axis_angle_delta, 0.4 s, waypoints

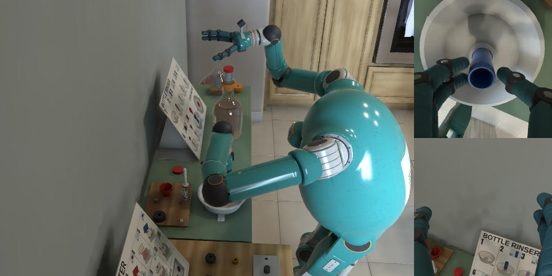R 521 -137 492, 83 55 -7, 55 -82 16, 126, tips 0 -75 146, 12 74 147, -12 74 147. L 394 127 80, 0 1 -100, 67 -74 0, 34, tips 0 26 146, 12 -25 147, -12 -25 147. Base. Camera -11 1469 1269, 27 -77 -57, -95 -32 -1

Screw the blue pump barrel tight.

right position: 0.0 0.0 0.0; rotation: 0.72 -0.24 -0.65 0.3
left position: 0.0 0.1 0.0; rotation: 0.00 -0.01 1.00 52.0; thumb: 0.0 0.0 0.0; index: 0.0 0.0 0.0; middle: 0.0 0.0 0.0
base: 0.0 0.0 0.0
